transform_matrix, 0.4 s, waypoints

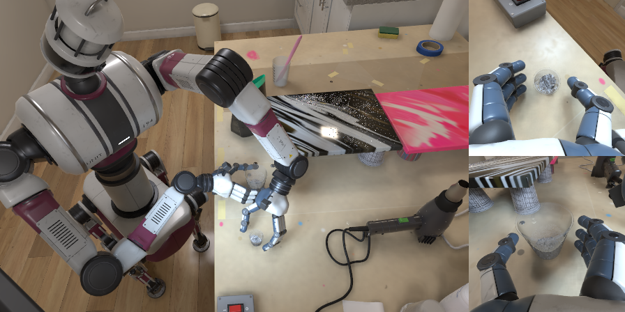R 469 257 42, 51 80 -31, 84 -54 0, 97, tips 0 -58 145, 23 57 147, 0 56 147, -23 57 147. L 600 116 37, 7 -73 -68, -100 -9 0, 69, tips 0 44 145, 23 -43 146, 0 -42 147, -23 -44 146. Camera 855 -186 861, -47 45 -76, 74 67 -6
right matrix: 0.168 0.841 0.514 0.469 0.263 -0.541 0.799 0.257 0.950 0.001 -0.312 0.042; gripper: 0.097; thumb: 0.000 -0.058 0.145; index: 0.023 0.057 0.147; middle: 0.000 0.056 0.147; ring: -0.023 0.057 0.147
left matrix: 0.063 -0.995 0.072 0.600 -0.679 -0.095 -0.728 0.116 0.731 -0.003 -0.682 0.037; gripper: 0.069; thumb: 0.000 0.044 0.145; index: 0.023 -0.043 0.146; middle: 0.000 -0.042 0.147; ring: -0.023 -0.044 0.146

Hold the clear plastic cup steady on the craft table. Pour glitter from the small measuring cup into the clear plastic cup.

right matrix: 0.243 0.760 0.603 0.447 0.284 -0.650 0.705 0.208 0.927 -0.001 -0.374 0.074; gripper: 0.098; thumb: 0.000 -0.059 0.145; middle: 0.000 0.057 0.147
left matrix: 0.064 -0.995 0.070 0.602 -0.686 -0.095 -0.722 0.147 0.725 -0.002 -0.689 0.086; gripper: 0.070; thumb: 0.000 0.045 0.145; ring: -0.023 -0.044 0.147
